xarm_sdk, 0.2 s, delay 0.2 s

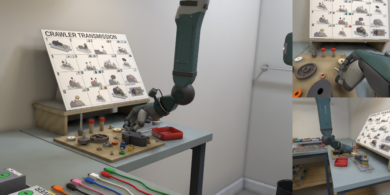R 625 22 22, 42 46 -78, 76 -65 3, 0, tips 18 37 106, 19 53 108, 7 45 63. Base. Camera 125 1036 336, 39 -91 -17, -92 -40 5
arm.set_servo_cartesian([625.0, 21.9, 22.1, 177.7, -38.8, 51.1])
arm.set_gripper_position(0)
arm.move_thumb(18.0, 36.7, 106.4)
arm.move_index(19.0, 52.5, 108.1)
arm.move_middle(6.8, 44.7, 62.6)
base.move(0.0, 0.0, 0.0)

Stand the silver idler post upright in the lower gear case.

arm.set_servo_cartesian([625.5, 21.9, 33.6, 177.6, -38.9, 51.2])
arm.move_thumb(18.1, 39.7, 104.9)
arm.move_index(19.4, 48.7, 105.7)
arm.move_middle(6.8, 44.7, 65.1)
base.move(0.2, 0.0, 0.0)
